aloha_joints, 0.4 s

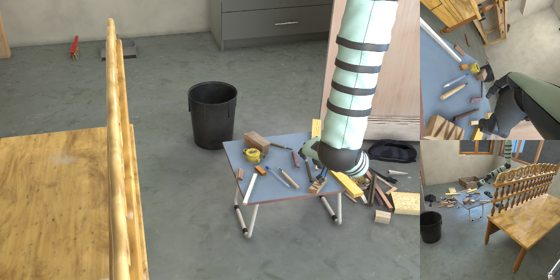R joints 106 -19 79 -41 -7 -59, 102 -330 370, -5 -60 -80, 85 -45 28, 27, tips 15 17 124, 23 76 126, 5 43 74, -11 40 66, -27 38 60. Torso joints 20. Base. Camera 33 1046 1330, 25 -80 -55, -96 -29 -2
[1.843, -0.330, 1.379, -0.722, -0.115, -1.024, 0.29, 0.015, 0.017, 0.124, 0.023, 0.076, 0.126, 0.005, 0.043, 0.074, -0.011, 0.040, 0.066, -0.027, 0.038, 0.060, 0.020, 0.000, 0.000, 0.000]

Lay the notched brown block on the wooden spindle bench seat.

[1.771, -0.346, 1.327, -0.551, -0.102, -1.191, 0.29, 0.015, 0.016, 0.124, 0.023, 0.076, 0.126, 0.005, 0.043, 0.074, -0.011, 0.040, 0.066, -0.027, 0.038, 0.059, 0.020, 0.000, 0.000, 0.000]
